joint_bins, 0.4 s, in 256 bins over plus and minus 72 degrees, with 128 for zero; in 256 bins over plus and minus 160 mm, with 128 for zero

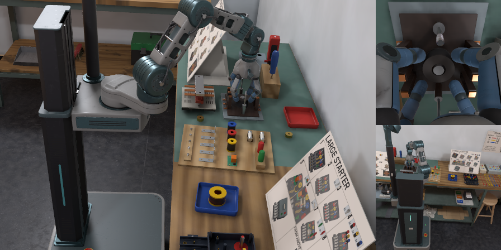R joints 40 -68 29 95 0 57 -105, 551 90 63, -1 0 -100, -68 73 1, 61, tips 0 -40 157, 40 0 157, 0 40 157, -40 0 157. Torso joints 579. Base. Camera 216 -1570 1017, 6 83 -55, 100 -3 6

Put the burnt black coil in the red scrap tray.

128 128 129 129 128 126 128 97 128 128 128 128 128 128 128 128 128 128 128 128 128 128 128 128
